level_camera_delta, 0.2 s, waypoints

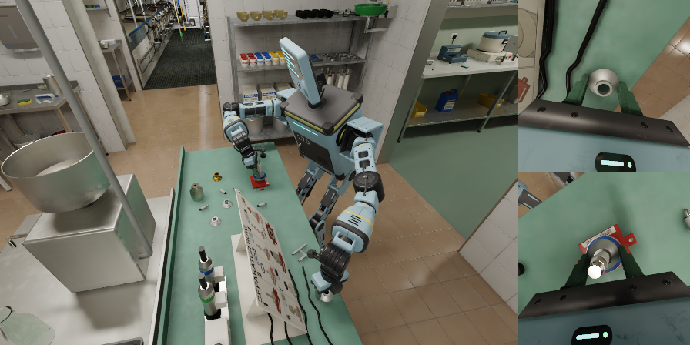R -21 810 1020, 37 93 -3, -8 0 -100, 53. L 211 863 411, 0 100 0, 91 0 40, 52. Base. Camera 875, -2 62 78, 100 2 0

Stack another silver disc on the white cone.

R500500500500500500490 L501497503500500499490 B500500500
